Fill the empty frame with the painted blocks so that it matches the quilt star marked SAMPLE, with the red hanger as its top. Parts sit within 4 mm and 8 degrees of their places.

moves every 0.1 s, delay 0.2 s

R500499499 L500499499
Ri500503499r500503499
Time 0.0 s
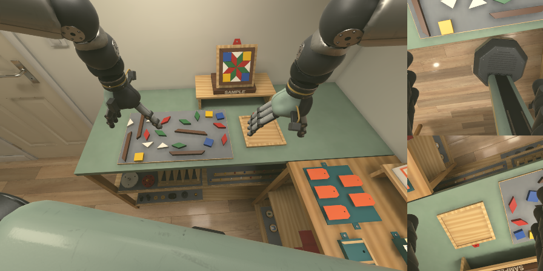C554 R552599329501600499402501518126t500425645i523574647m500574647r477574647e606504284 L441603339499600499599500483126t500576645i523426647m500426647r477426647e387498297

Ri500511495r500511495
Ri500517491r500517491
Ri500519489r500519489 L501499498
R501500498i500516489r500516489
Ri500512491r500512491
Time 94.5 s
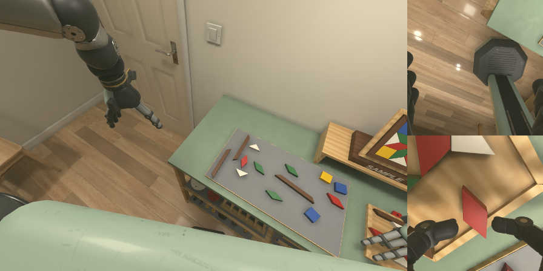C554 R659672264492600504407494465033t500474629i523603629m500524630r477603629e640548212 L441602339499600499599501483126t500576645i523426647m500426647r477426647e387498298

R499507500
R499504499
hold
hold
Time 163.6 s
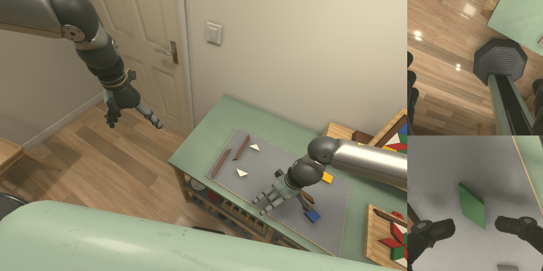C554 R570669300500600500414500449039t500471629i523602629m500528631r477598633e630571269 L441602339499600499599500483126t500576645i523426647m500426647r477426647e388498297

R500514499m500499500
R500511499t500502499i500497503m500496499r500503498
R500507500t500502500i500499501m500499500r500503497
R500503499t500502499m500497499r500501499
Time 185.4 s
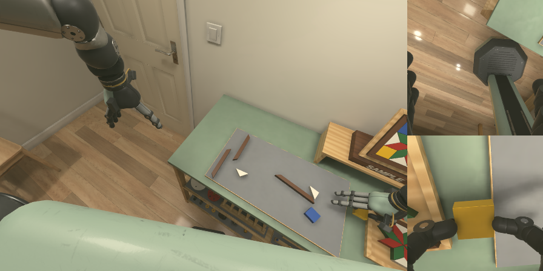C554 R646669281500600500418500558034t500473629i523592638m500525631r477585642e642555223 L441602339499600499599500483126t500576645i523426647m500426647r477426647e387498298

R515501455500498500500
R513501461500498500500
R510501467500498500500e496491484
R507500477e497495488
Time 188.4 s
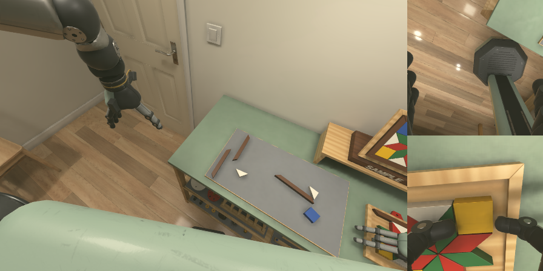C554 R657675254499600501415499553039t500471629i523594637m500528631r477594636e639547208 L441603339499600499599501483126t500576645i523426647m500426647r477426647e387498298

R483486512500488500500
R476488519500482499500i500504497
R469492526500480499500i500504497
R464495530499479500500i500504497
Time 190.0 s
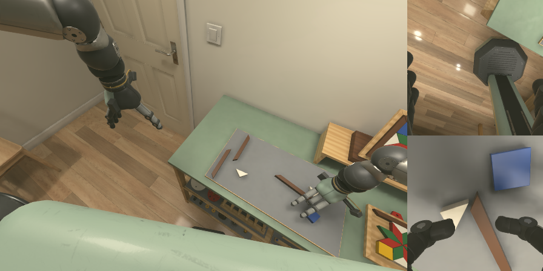C554 R606669299500600500414500449040t500470629i523603629m500528631r477602629e640565240 L441603339499600499599501483126t500576645i523426647m500426647r477426647e387498298

R482499515500486499500
R488499509500491500500
hold
R499499499500499500500
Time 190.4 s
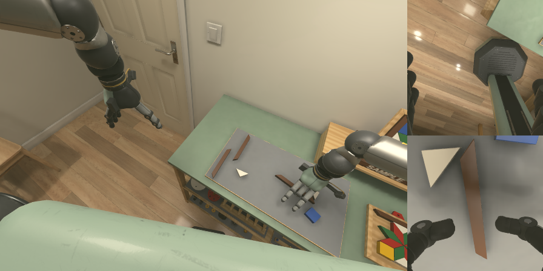C555 R596668308501600500429501429040t500470629i523603629m500528631r477602629e637569253 L441602339499600499599500483126t500576645i523426647m500426647r477426647e387498297

R500499499
hold
hold
hold
R500506499t500504500m500496500
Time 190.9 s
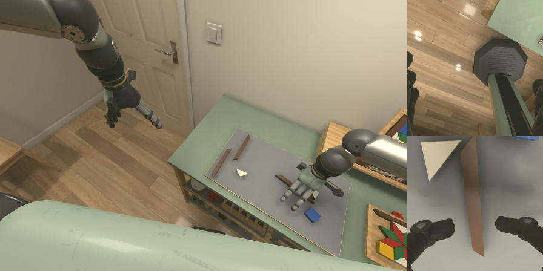C554 R595668309501600500431500428040t500470629i523603629m500528631r477602629e636570255 L441602339499600499599500483126t500576645i523426647m500426647r477426647e387498297

R500513498501500501500t500506500m500495500
R500516498t500505500m500495500
R500515499t500504500m500495500
R499511500m500495500
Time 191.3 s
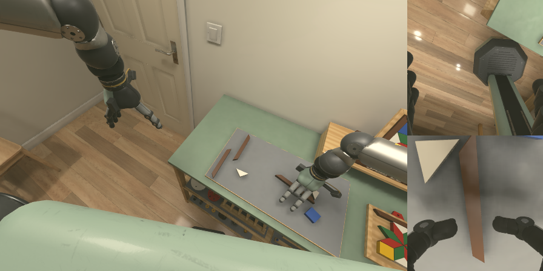C554 R595672309500600500431500428033t500474629i523603629m500524631r477602629e636571255 L441602339499600499599500483126t500576645i523426647m500426647r477426647e387498297

R499507499t500502500
Rt500503500
Rt500504500
R500499499t500501499i500499501m500496499r500499501
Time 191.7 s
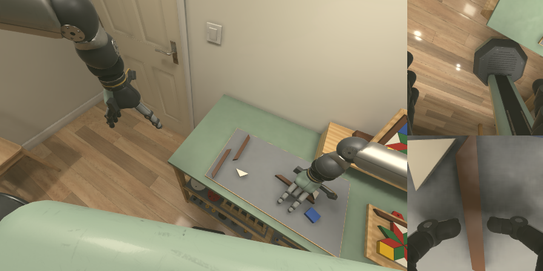C554 R595677309500600501431500428025t500476629i523603629m500519631r477602629e635573255 L441602339499600499599500483126t500576645i523426647m500426647r477426647e387498297

Ri500500501m500499500r500500499
Rt500500499m500499499
Rt500501500m500501500r500501499
Rt500503500m500497500
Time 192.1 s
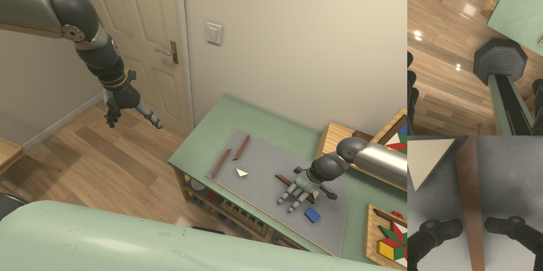C554 R595677309500600501431500428021t500478629i523603629m500517630r477602630e635573255 L441602339499600499599500483126t500576645i523426647m500426647r477426647e387498297

Rt500505500i500501499m500496500
Rt500505500m500495500
Rt500504500m500495500
Rt500504500m500495500
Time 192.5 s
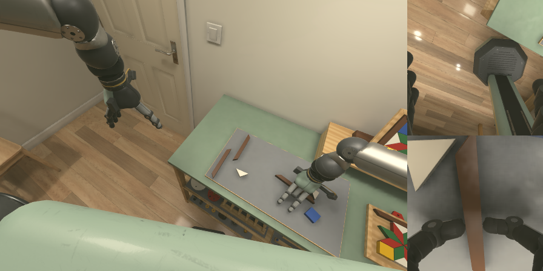C554 R595677309500600501431500428016t500481629i523601631m500515630r477603629e635573255 L441602339499600499599500483126t500576645i523426647m500426647r477426647e387498297

Rt500500499m500498499r500499501
Rt500502498i500499501m500496497r500495504
Ri500496504r500494505
R500498499t500503499i500494505m500495498r500494505
R500493499t500503499i500494505r500494505
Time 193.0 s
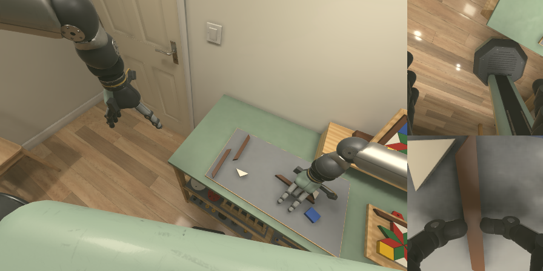C554 R595677309500600501431500428012t500483629i523600632m500512630r477600631e635573255 L441602339499600499599500483126t500576645i523426647m500426647r477426647e387498297

R499488499i500495504r500494505
R499486499m500495498r500493505
R501485497
R505486494500499500500t500504498i500498501r500498501
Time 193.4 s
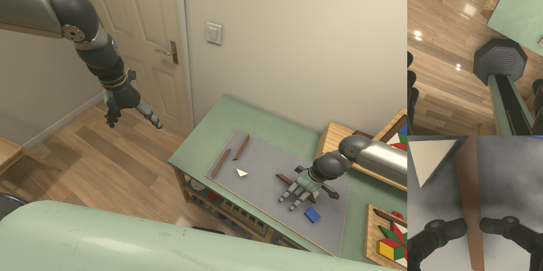C554 R595673309500600501431500428011t500483629i523593637m500512630r477593637e635572255 L441602339499600499599500483126t500576645i523426647m500426647r477426647e387498297

R511489488r500498501
R519493480500498500500r500497502
R526497473500497500500i500497502m500494497r500496502
R532499467500497500500i500496503
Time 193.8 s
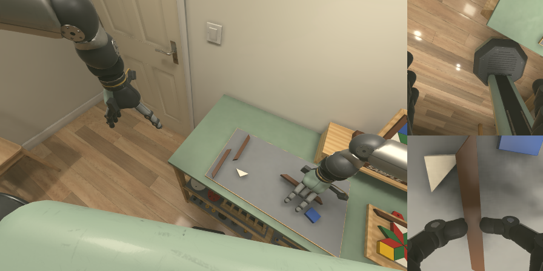C554 R599668305500600501432500427011t500483629i523591639m500512631r477589640e637569251 L441602339499600499599500483126t500576645i523426647m500426647r477426647e387498297

R535501463500497500500
R536501463500497500500i500499501r500497501
R536501464500497500500i500502499
R536501463500497500500i500504498r500498501
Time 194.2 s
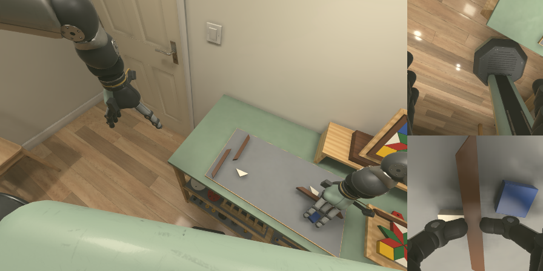C554 R612669291500600501435500424011t500483629i523588641m500512631r477585642e641562235 L441602339499600499599500483126t500576645i523426647m500426647r477426647e387498298

R536501463
R536500464500498499500
R536501463500497499500i500499501
R535501463500497500500i500497502
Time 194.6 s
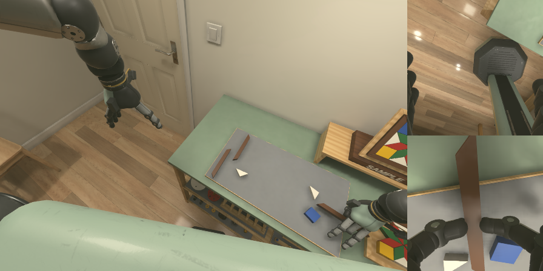C554 R628669276499600500438500422011t500483629i523590639m500512631r477582643e641553220 L441602339499600499599500483126t500576645i523426647m500426647r477426647e387498298

R535500464500497500500e495486477
R536500463500497500500i500500499
R535501464501497500500i500500499
R536501462500497499500i500498501
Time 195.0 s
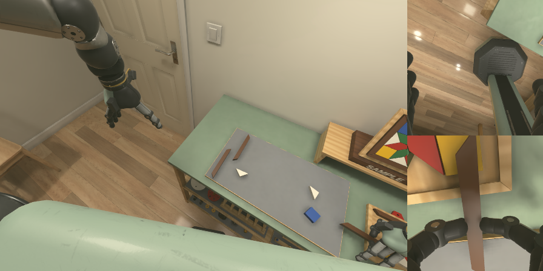C554 R644670260499600500442500419011t500483629i523588641m500512631r477582643e639545209 L441602339499600499599500483126t500576645i523426647m500426647r477426647e387498298

R533500466500497499500i500495503
R528500471
R520500478500498500500
R513499485
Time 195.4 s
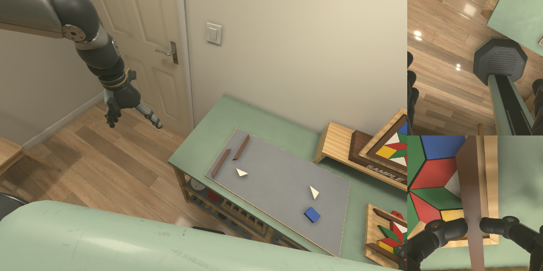C554 R659671246500600500445500416011t500483629i523585642m500512631r477582643e637541203 L441602340499600499599501483126t500576645i523426647m500426647r477426647e387498298

R507499492500499499500
hold
hold
hold
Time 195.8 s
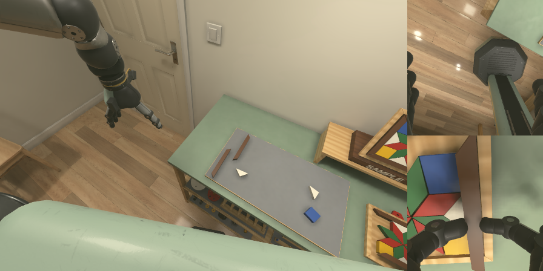C554 R664671240500600500447500415011t500483629i523583643m500512631r477582643e637539202 L441602340499600499599501483126t500576645i523426647m500426647r477426647e387498298

hold
hold
hold
R498499500
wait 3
R499502498500500502500
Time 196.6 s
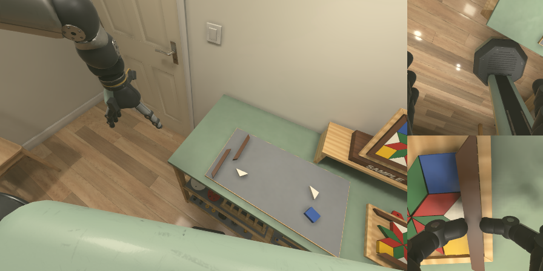C554 R664671240500600500447500415011t500483629i523583643m500512631r477582643e637539202 L441602340499600499599501483126t500576645i523426647m500426647r477426647e387498298

R499506496500500503500
R500508497
R499506498
R499504500
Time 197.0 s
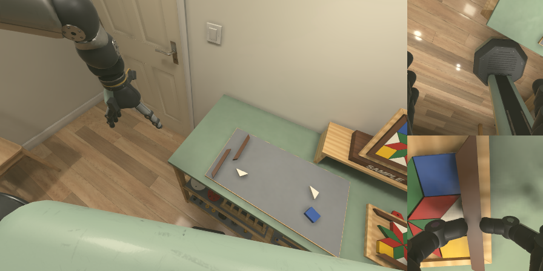C554 R664673239497600500447499416011t500483629i523583643m500512631r477582643e637540203 L441602340499600499599501483126t500576645i523426647m500426647r477426647e387498298

R500503501
R500502501
hold
R499500499
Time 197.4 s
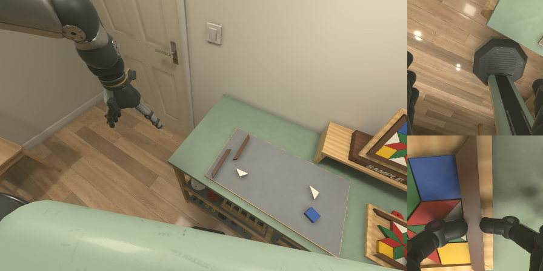C554 R664675240497600500447499415011t500483629i523583643m500512631r477582643e638542205 L441602340499600499599501483126t500576645i523426647m500426647r477426647e387498298

R499501499
hold
R499499499
hold
